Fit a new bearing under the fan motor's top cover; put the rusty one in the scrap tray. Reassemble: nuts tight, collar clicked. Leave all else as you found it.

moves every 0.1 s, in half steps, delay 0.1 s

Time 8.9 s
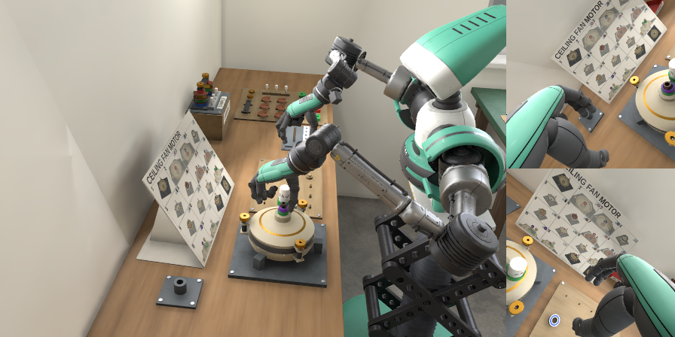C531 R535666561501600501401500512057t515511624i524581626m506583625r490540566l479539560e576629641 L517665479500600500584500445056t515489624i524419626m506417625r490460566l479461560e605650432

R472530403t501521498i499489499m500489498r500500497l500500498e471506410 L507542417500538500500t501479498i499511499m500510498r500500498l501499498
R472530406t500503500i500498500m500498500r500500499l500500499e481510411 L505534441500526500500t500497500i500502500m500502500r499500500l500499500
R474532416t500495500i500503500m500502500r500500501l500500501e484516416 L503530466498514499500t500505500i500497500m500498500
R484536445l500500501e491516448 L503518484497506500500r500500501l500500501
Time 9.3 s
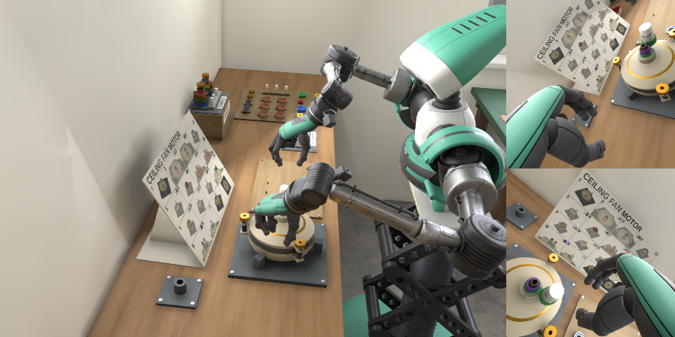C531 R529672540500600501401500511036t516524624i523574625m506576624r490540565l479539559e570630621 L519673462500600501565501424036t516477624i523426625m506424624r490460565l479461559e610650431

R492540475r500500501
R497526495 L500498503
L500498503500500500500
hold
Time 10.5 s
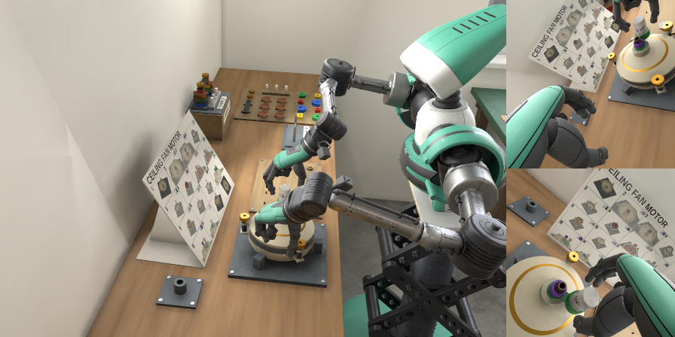C531 R526689534500600500401500511052t515513624i524580625m506580625r490540566l479539560e568638615 L519676459500600500563500422052t515487624i524420625m506420625r490460566l479461560e611650430

R502500501
Rt500504500i500497500m500498500
Rt500506500i500495500m500495500
Ri500495500
Rt500504500i500495500m500495500
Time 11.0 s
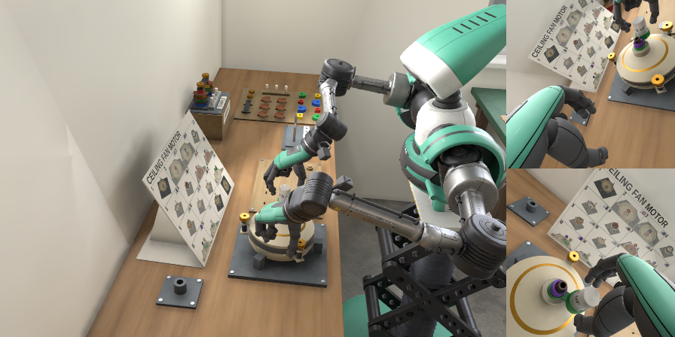C531 R527689534500600500401500511047t515516624i524577626m506578625r490540566l479539560e568638615 L519676459500600500563500422052t515487624i524420625m506420625r490460566l479461560e611650430

Rt500504500i500495500m500496500
Ri500495500m500496500
Rt500504500i500495500m500496500
Rt500504500i500495500m500496500
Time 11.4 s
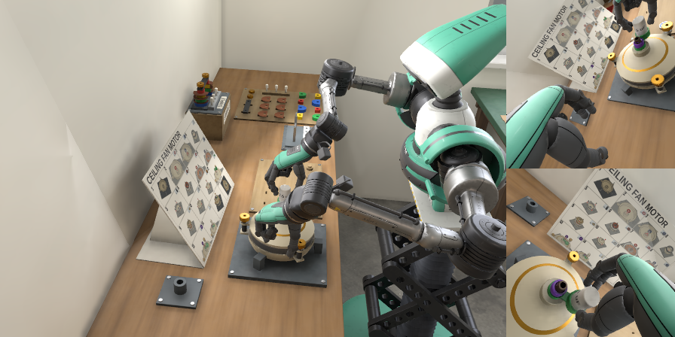C531 R527689534500600500401500511036t515521624i524571626m506572625r490540566l479539560e568638615 L519676459500600500563500422052t515487624i524420625m506420625r490460566l479461560e611650430

Rt500504500i500495500m500496500
Rt499504500i500494500m500496500
Rt499504500i500494500m500496500
Rt500499500i500499500m500496500
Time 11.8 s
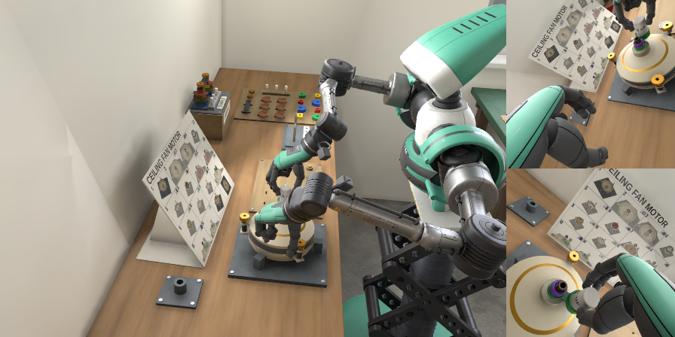C531 R527689534500600500401500511027t515525624i524565626m506567625r490540566l479539560e568638615 L519676459500600500563500422052t515487624i524420625m506420625r490460566l479461560e611650430

Rm500496500
Rt500505499i499495499m500499500
Rt501511498i499493498m500498499r500500498l500500498
Rt501513497i499492498m500497498r500500497l501500497
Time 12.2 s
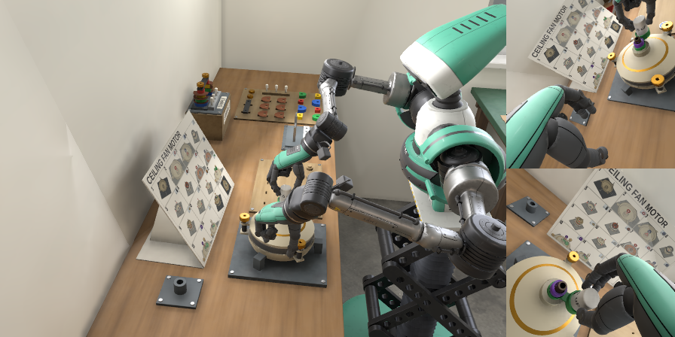C531 R526689534500600500401500511025t515524625i524564626m506565625r490540566l479539560e568638615 L519676459500600500563500422052t515487624i524420625m506420625r490460566l479461560e611650430

R500496500r500500497
R502474501r500500497l501501497
R502452510m500496499r500500497e507472511
R507458545t501512498i499492498r500500497l500500498
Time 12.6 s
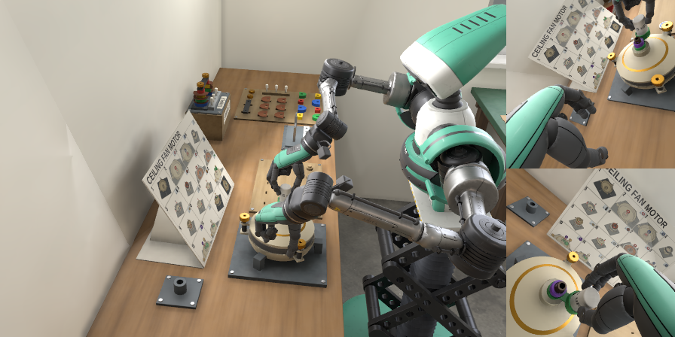C531 R527687534500600500401500511023t515526624i524563626m506565625r490540563l479539556e568638615 L519676459500600500563500422052t515487624i524420625m506420625r490460566l479461560e611650430

R511482580r500500497l500500498
R512506601t501513497m500495498l500500498
R512520607t502514496i498491497r500501497l500501498
R515526607t502515496m500494497l500501498e534512602
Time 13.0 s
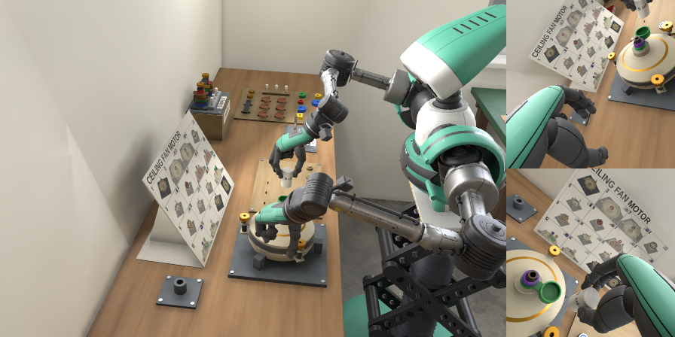C531 R529682548499600500401499511023t514526625i524563626m506565625r491540559l479540553e570635629 L519676459500600500563500422052t515487624i524420625m506420625r490460566l479461560e611650430

R516528602e541514597
R516526602m500494498r499501499l500501499e549516594
R515526604e558516590
R513526605
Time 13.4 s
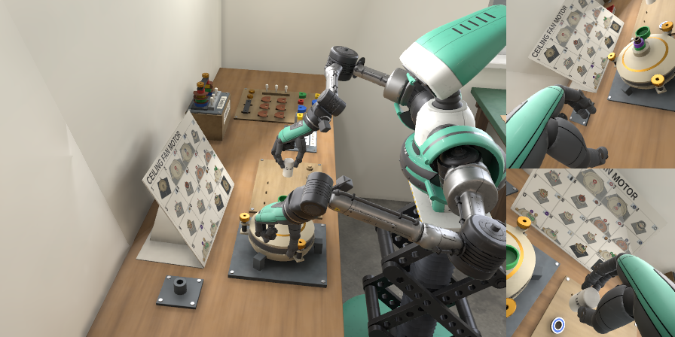C531 R532688571499600500401499511023t514526624i524563626m506565625r490541557l478541552e579639651 L519676459500600500563500422052t515487624i524420625m506420625r490460566l479461560e611650430

R513528605r500501499
R515528604
R515528604
R515526604e592516559
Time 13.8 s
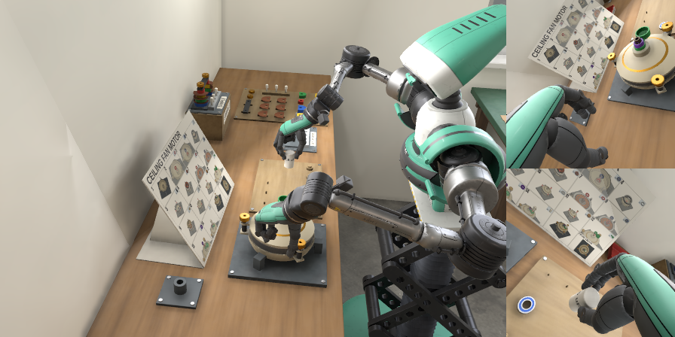C531 R535694594500600500401500511023t514526624i524563626m506565625r490542556l478541551e595644669 L519676459500600500563500422052t515487624i524420625m506420625r490460566l479461560e611650430

R515526604
R514530601
R514542595
R509562573
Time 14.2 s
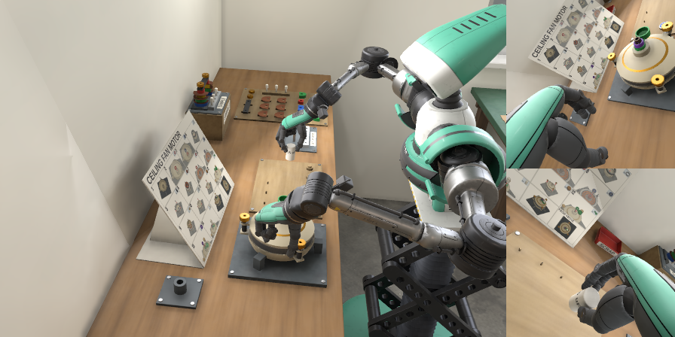C531 R538701616500600500401500511023t514526624i524563626m506565625r490542556l478541551e615648681 L519676459500600500563500422052t515487624i524420625m506420625r490460566l479461560e611650430

R504578545
R502572520
R500556506
R501530498
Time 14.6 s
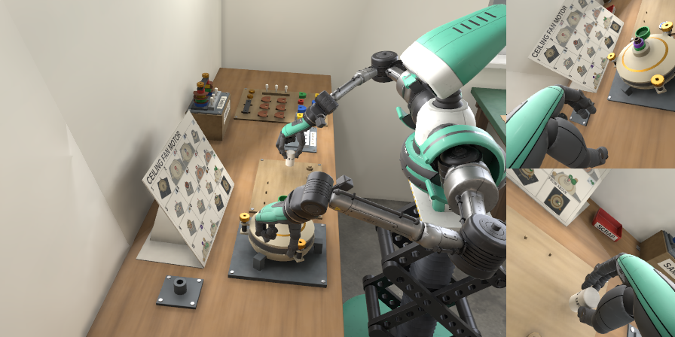C531 R539715627500600500401500511023t514526624i524563626m506565625r490542556l478541551e624653683 L519676459500600500563500422052t515487624i524420625m506420625r490460566l479461560e611650430

R501510498
hold
Rt503515496r500501499
hold
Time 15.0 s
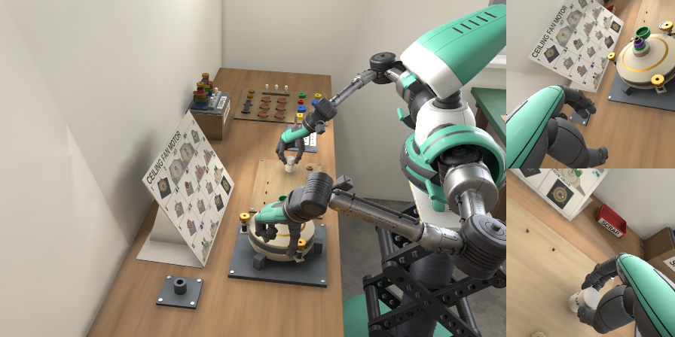C531 R539720627500600500401500511023t514526624i524563626m506565625r490542556l478541551e624654683 L519676459500600500563500422052t515487624i524420625m506420625r490460566l479461560e611650430

hold
hold
R499496502
hold
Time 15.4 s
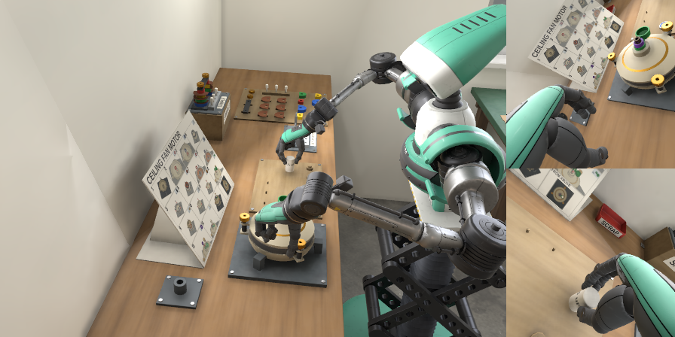C531 R539720627500600500401500511023t515526624i524563626m506565625r490543556l478541551e624654683 L519676459500600500563500422052t515487624i524420625m506420625r490460566l479461560e611650430

hold
hold
R500502500
R500504500
R501506498
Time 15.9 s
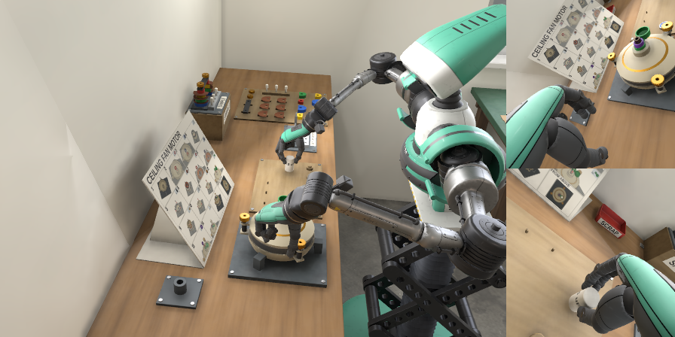C531 R539720627500600500401500511023t515526624i524563626m506565625r490543556l478541551e624654683 L519676459500600500563500422052t515487624i524420625m506420625r490460566l479461560e611650430

R501508498
R500508500
R500506500
R500504500
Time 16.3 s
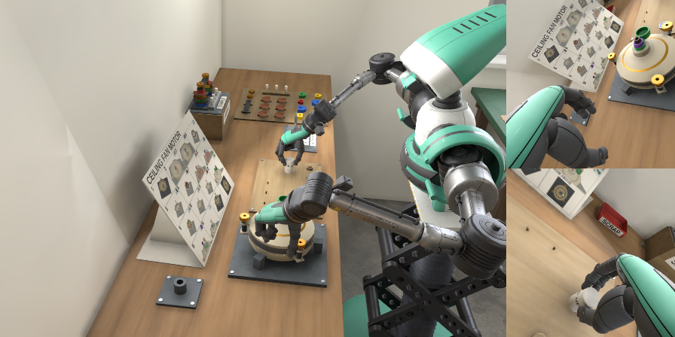C531 R539721627500600500401500511023t515526624i524563626m506565625r490543556l478541551e623654683 L519676459500600500563500422052t515487624i524420625m506420625r490460566l479461560e611650430

hold
R500500500
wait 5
Rt501509498i499494499m500496499
Rt500502500i500499500m500499500
Rt500499500i500501500m500501500
Rt500499500i500501500m500502500
Rt500498500i500502500m500502500
Rt500498500i500503500m500503500
Rt500494500i500509499m500506500r500498502l500499502
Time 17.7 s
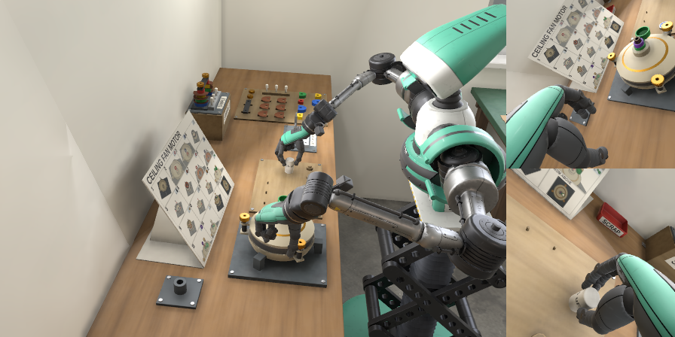C531 R539721627500600500401500511027t515524625i524565626m506567625r490543556l478541551e623655683 L519676459500600500563500422052t515487624i524420625m506420625r490460566l479461560e611650430

Rt500496500r500499504l500499503
Rt500498500i500505500r500497505l501497504
Rr500499506l501499505
Rm500501500
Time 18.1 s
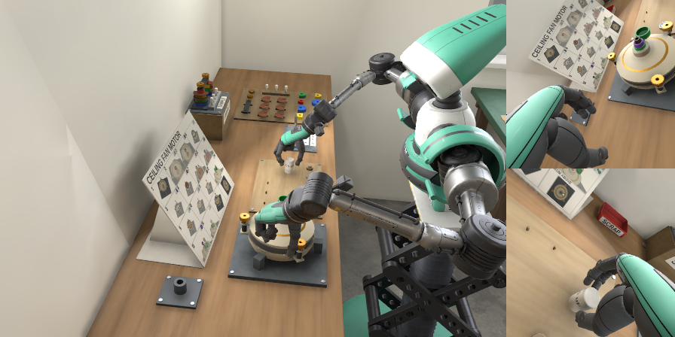C531 R539721627500600500401500511038t515520625i524574625m506573625r490541559l478540554e623655683 L519676459500600500563500422052t515487624i524420625m506420625r490460566l479461560e611650430

Rr500500504l500500503
R502488501
R502464501r500500502l500500502
R500438497
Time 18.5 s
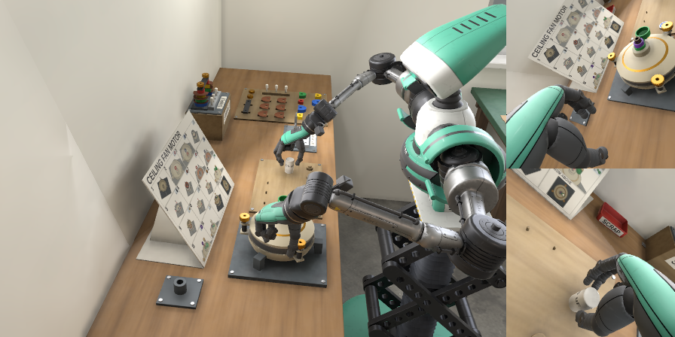C531 R539721627500600500401500511039t515520625i524574626m506573625r490540565l479539558e624654683 L519676459500600500563500422052t515487624i524420625m506420625r490460566l479461560e611650430

R499416489
R497410469
R492426438
R487448413e418478476
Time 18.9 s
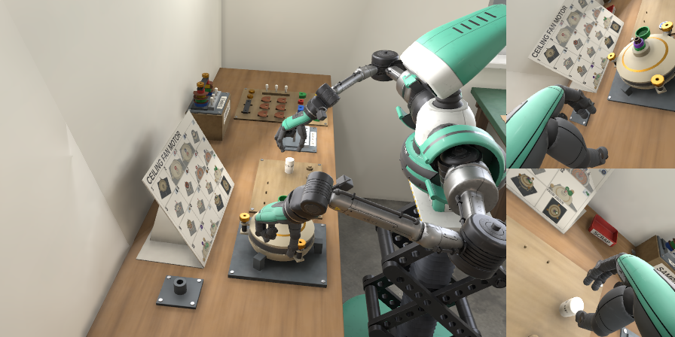C531 R539704624500600500401500511039t515520625i524574626m506573625r490540566l478539560e623651683 L519676459500600500563500422052t515487624i524420625m506420625r490460566l479461560e611650430

R486466399e403474460
R487474395
R487476395
R489480394
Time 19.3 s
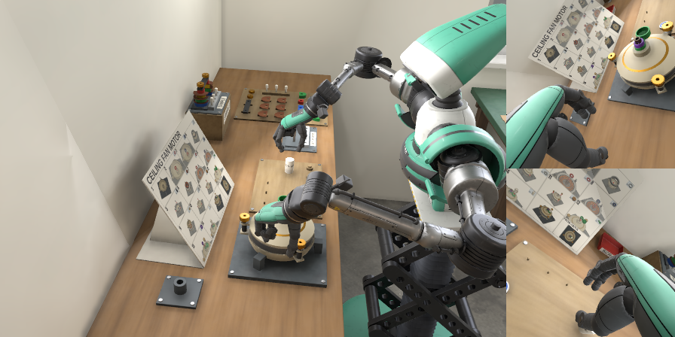C531 R536695604500600500401500511039t515520625i524574626m506573625r490540566l478539560e604646675 L519676459500600500563500422052t515487624i524420625m506420625r490460566l479461560e611649430

R487476395e414480428
R485476393e421478420
R487478395e428480411
R487476395e438482409
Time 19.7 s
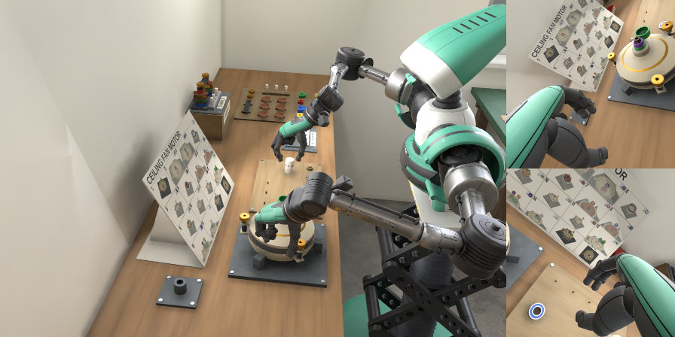C531 R533691581500600500401500511039t515520625i524574626m506573625r490540566l478539560e585643659 L519676459500600500563500422052t515487624i524420625m506420625r490460566l479461560e611650430

R487476395e446484405
R488476393e453488400
R487476395497502500500e463486401
R487478395e473484402
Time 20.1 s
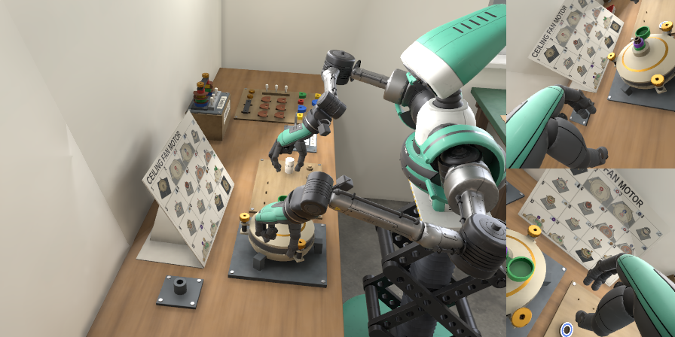C531 R530686558500600501401500511039t515520625i524574626m506573625r490540566l478539560e573639638 L519676459500600500563500422052t515487624i524420625m506420625r490460566l479461560e611650430

R487476395
R488480396
R488490399
R490506416
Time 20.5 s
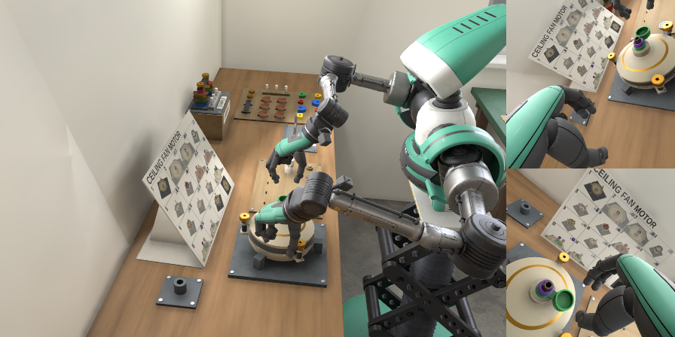C531 R527681535501600500401501512039t515520625i524574626m506573625r490540566l478539560e568637616 L519676459500600500563500422052t515487624i524420625m506420625r490460566l479461560e611650430

R493530452
R496538486
R499524502e499504502
hold
